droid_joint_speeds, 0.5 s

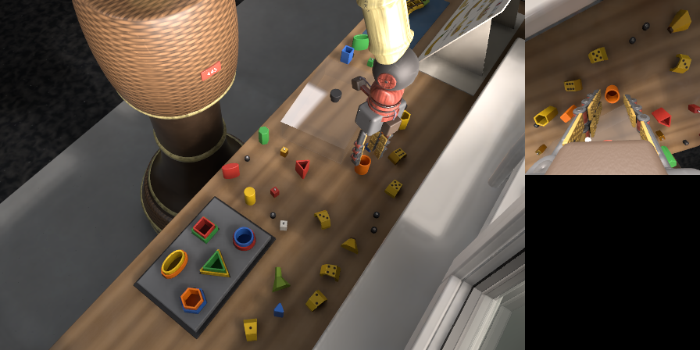R joints -15 40 39 77 0 24 26, 594 151 836, 0 0 -100, -19 -98 0, 47. Torso joints 372. Base. Camera 859 -409 1684, -39 34 -85, 68 74 -2

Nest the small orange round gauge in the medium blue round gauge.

[0.00, 0.06, 0.00, -0.04, 0.00, -0.02, 0.02, 0.65, 0.000, 0.000, 0.000, 0.000]
